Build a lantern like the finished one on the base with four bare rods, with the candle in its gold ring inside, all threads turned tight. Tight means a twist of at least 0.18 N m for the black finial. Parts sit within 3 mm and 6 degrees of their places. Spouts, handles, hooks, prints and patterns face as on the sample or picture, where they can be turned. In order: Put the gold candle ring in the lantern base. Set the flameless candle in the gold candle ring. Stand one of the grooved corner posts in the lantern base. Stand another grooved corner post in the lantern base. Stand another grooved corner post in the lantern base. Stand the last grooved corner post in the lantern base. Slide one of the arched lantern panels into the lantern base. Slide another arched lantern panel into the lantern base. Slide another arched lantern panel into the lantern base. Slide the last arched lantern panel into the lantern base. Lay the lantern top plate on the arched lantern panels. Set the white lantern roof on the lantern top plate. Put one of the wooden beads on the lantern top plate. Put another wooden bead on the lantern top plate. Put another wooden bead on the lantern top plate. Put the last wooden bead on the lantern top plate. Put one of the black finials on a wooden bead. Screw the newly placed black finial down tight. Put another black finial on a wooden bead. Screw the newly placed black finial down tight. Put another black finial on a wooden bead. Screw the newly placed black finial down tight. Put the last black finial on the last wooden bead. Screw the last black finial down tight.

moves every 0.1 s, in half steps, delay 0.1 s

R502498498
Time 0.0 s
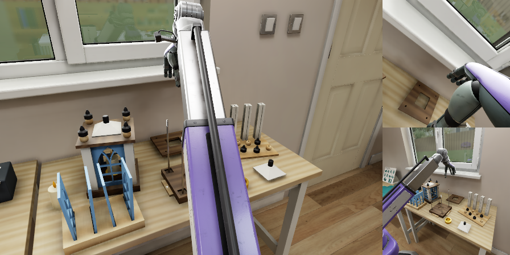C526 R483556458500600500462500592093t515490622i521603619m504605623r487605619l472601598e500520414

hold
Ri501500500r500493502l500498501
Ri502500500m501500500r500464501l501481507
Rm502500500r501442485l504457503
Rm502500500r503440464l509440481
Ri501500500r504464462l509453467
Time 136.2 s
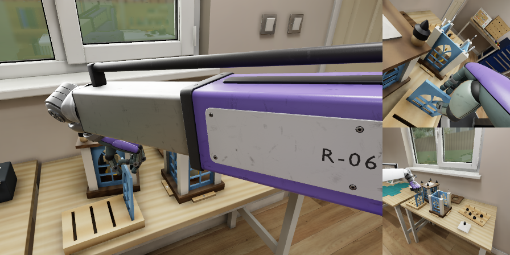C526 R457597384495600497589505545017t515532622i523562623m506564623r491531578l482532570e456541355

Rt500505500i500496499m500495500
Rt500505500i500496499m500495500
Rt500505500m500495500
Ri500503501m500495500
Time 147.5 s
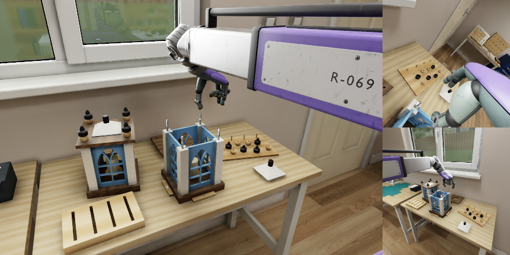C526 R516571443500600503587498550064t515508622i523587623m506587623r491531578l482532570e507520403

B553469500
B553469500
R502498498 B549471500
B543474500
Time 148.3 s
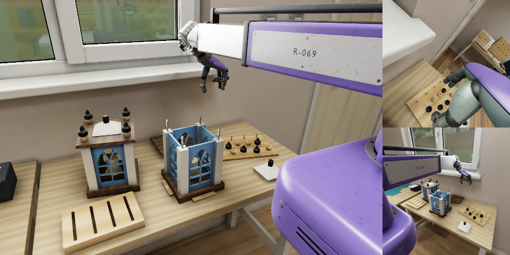C526 R521571481500600503586499550064t515508622i523587623m506587623r491531578l482532570e512520440

hold
hold
hold
hold
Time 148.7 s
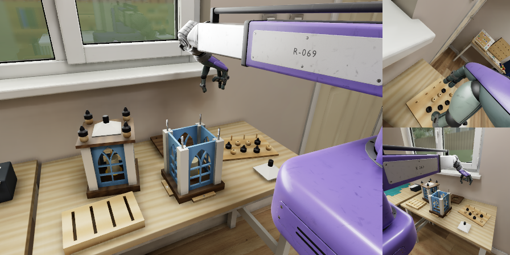C526 R521571481500600503587498550064t515508622i523587623m506587623r491531578l482532570e512520441

hold
R504506484
R508516468
R510532446500502500500
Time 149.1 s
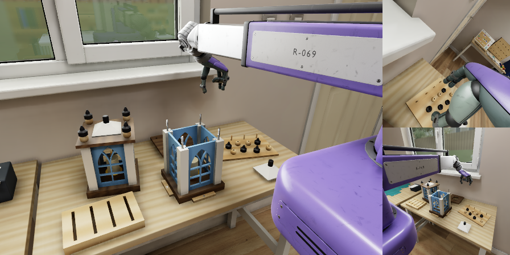C526 R522572478500600503587498550064t515508622i523587623m506587623r491531578l482532570e513522438

R510544430
R508560420498502500500
R502572422498502500500
R488586440498504502500
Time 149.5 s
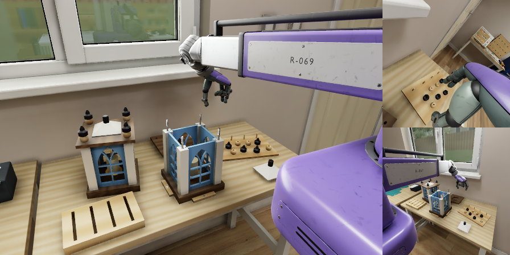C526 R523584464501600502587498549064t515508622i523587623m506587623r491531578l482532570e514531425

R472594464498504502500
R458592500498504500500
R448586528498504500500
R444578552
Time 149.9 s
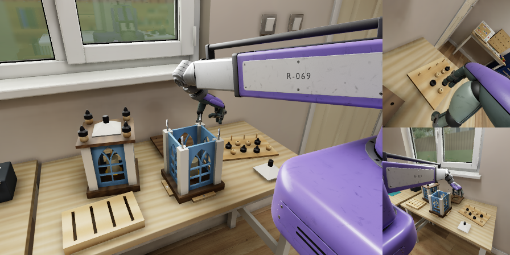C526 R515602462501600502589499546064t515508622i523587623m506587623r491531578l482532570e506547425

R442570564498504502500
R442564572
R442558574500504502500
R448554572
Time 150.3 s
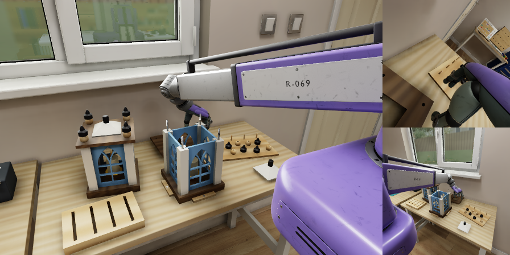C526 R503616475500600500590500544064t515508622i523587623m506587623r491531578l482532570e494559440

R454550564500502502500
R466542548
R480530530
R492516514500500500500
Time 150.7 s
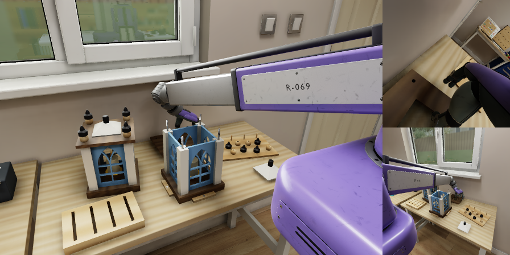C526 R495625486500600500590500543064t515508622i523587623m506587623r491531578l482532570e487567451

hold
hold
hold
hold
R502510500t500501500m500498500
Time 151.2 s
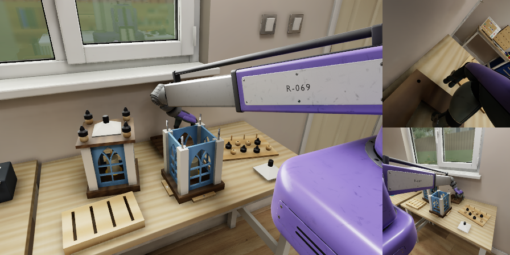C526 R495626486500600500590500543064t515508622i523587623m506587623r491531578l482532570e486568452

R502522500t500504500i500496500m500495500
R502526500t500504500
R502518500t500504500m500495500
Ri501497500m500495500
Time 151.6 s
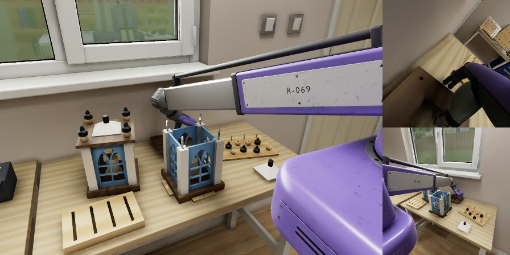C526 R495631487500600500590500543055t515512622i523583623m506582623r491531578l482532570e486572452

Rt500502500i501497500m500495500
Rt500502500i500497500m500495500
Rt500503500i500497500m500498500
Rt500503500i500497500m500501500
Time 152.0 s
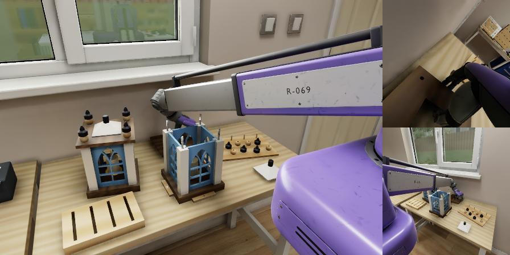C526 R495631487500600500590500543048t515515622i524579623m506577623r491531578l482532570e486572452

Rt500499500i500496500
Ri500495500
Rt500504499i500497499m500497499
Rt501516497i499493499m500492498r500499497l501500498
Rt502526494i499488498m500487497r500499496l501499496
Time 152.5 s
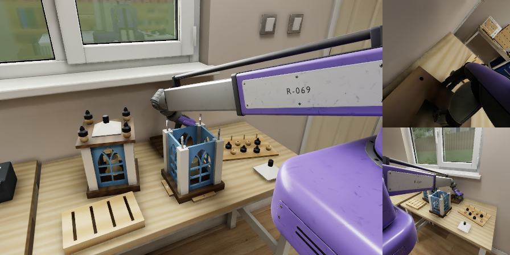C526 R495631487500600500590500543047t515515622i524576623m506577623r491531578l482532570e486572452

Rt502527493i498485498m500487497r500499496l502499496
Rt502527493m500486497r500499496l502499496
Ri498485498r500499496l501500496
Rr500499496l501499496
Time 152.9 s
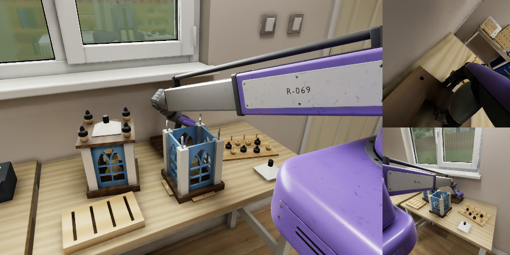C526 R495631487500600500590500543044t515517622i523575623m507575623r492530573l483531563e486572452

Rm499487496r500499496l501500496
Rr500499496l501500497
R502496498
R502482498r500499496l500500498
R506466498
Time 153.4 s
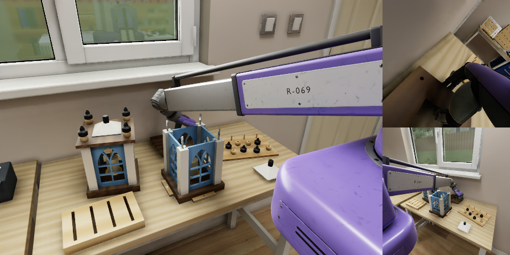C526 R495631486500600500590500543044t515517622i523575623m506575623r492529569l484531559e486571452

R530460488500504504500r500500496
R558460478498510506500
R584464468496514508500
R592460466496514510500
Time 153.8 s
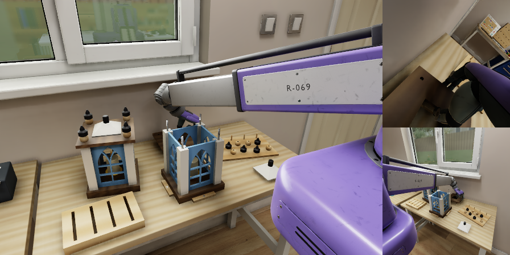C526 R502624484497600499592503539044t515516622i523575623m506575623r492528566l483530557e496564449

R584440468496512508500t502528492i499486498r500500497l500501500
R568414472498510506500
R550396476498508504500
R536390478498506504500
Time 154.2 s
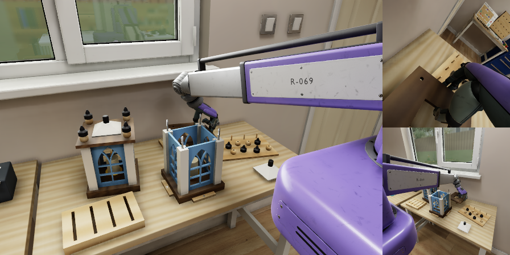C526 R516613478493600498594508533044t515516622i523575623m506575623r492528565l483531556e507555446

R526388478
R520386478498504502500
R514386478
R510386476
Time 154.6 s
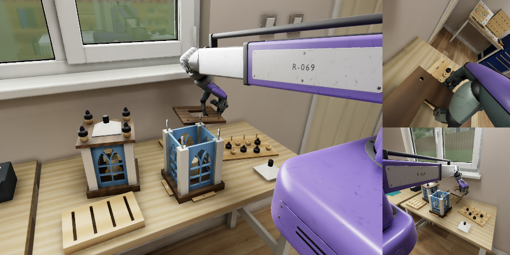C526 R522588474490600497595510529044t515516622i524575623m506575623r492528564l483531556e514530441

R506388472
R502386470500498500500
R500388464
R496392458500498498500
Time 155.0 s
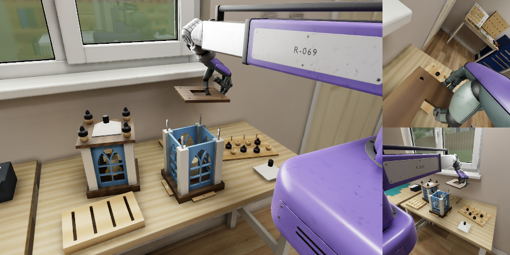C526 R522566468490600497595510530044t515516622i524575623m506575623r492528564l483531556e515511435

R492400446500496498500
R486412434502494496500
R482440416502490494500
R478474402502490494500
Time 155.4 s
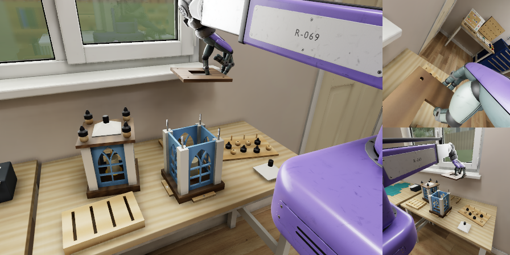C526 R520548457493600498594507533044t515516622i524575623m506575623r492528564l483531556e512498422

R480516400502490494500
R482550406502490494500
R486576418500490496500
R490586432500492496500
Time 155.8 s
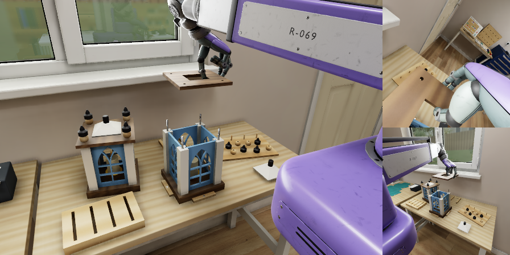C526 R516553438498600500592502540044t515516622i524575623m506575623r492528564l483531556e510506403

R494590446
R496586460500496498500
R498570476
R500550490
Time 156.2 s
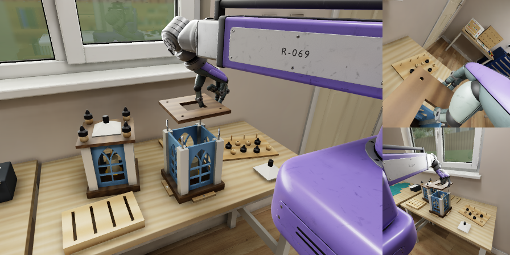C526 R514568428500600501590500543044t515516622i524575623m506575623r492528564l483531556e509518395

R502526498
hold
hold
hold
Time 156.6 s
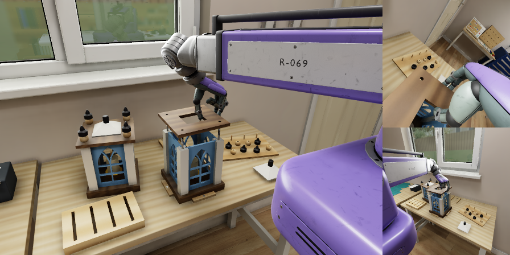C526 R514575427500600500590500543044t515516622i524575623m506575623r492528564l483531556e509523394

Rl501499504
hold
R502498500500500502500
Rl501500504
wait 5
R502504500
R502510500
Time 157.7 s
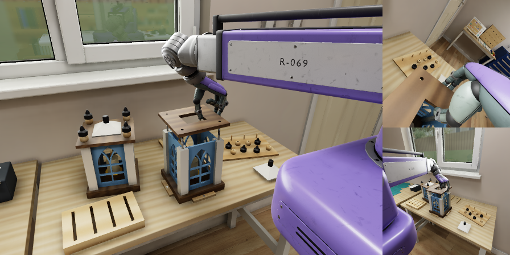C526 R514575427500600500590500543044t515516622i524575623m506575623r492528565l483530560e509524394

R502512500
R502512500
R502512500
R502510500
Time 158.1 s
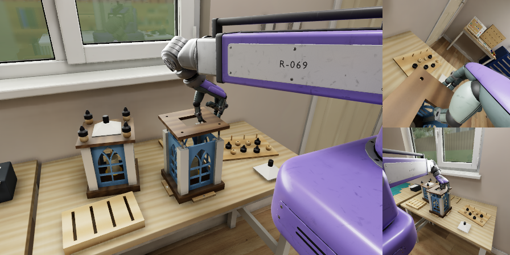C526 R514578427500600500590500543044t515516622i524575623m506575623r492528565l483530560e509526394

hold
hold
hold
R504510498
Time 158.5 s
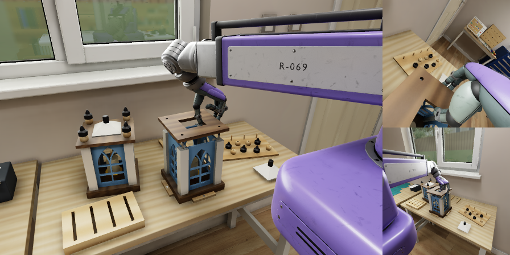C526 R514580427500600500590500543044t515516622i524575623m506575623r492528565l483530560e509527394

R504524500500500502500
R502532500500500504500
R502532500
R504526498
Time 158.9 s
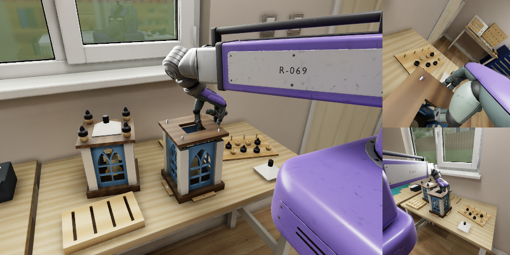C526 R514585427498600500590501543044t515516622i524575623m506575623r492528565l483530560e509531394

R504518500
R502510500
hold
hold
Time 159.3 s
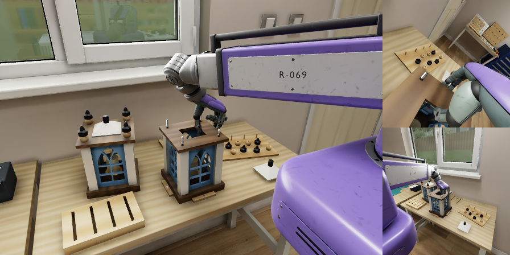C526 R514588427498600500590501543044t515516622i524575623m506575623r492528565l483530560e509533394

hold
Rt501514497i499493499m500494498r500500499l500500501
R502496500t499500500i500499500m500501500r500500499l500500499
Rt500499500i500501500r499500500l501500500
Rr499500500l501500500
Rt500500499i500501500m500501500r500500501
R504496500t500499500i500501500r501500500
R504488500t500496500i500505500m500505500r500500501l501500501
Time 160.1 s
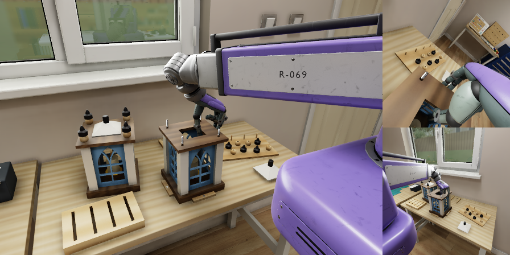C526 R514588427498600500590502543048t515514622i524577623m506577623r492528566l482530559e509533394

R502476500t500494500i500507500m500506500r499500503l500501504
R502462500t500497500r499502506l500501505
R502454500t500501500i500502500r499502506
R502456500r499501506l500502507
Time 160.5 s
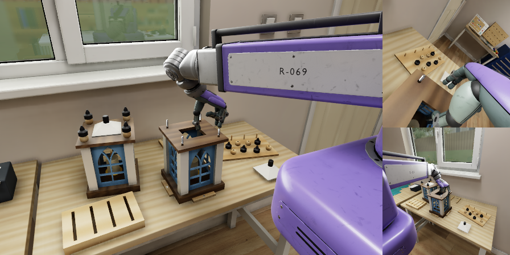C526 R514583427498600500590502543059t515509622i524584623m506583623r492529571l482531563e510528394

R502466498r499501506
R502480500r500501503l500501505
Rr500501502
hold
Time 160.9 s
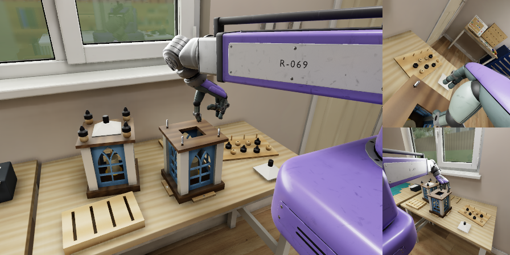C526 R514577427498600500590502543057t515511622i524584623m506583623r491531577l482532569e510524394

R502498500
hold
Ri500501500
Rt500495501i498506499m500490498
Rt500487501i495513498m499472489
Rt500482500i494517496m500461474
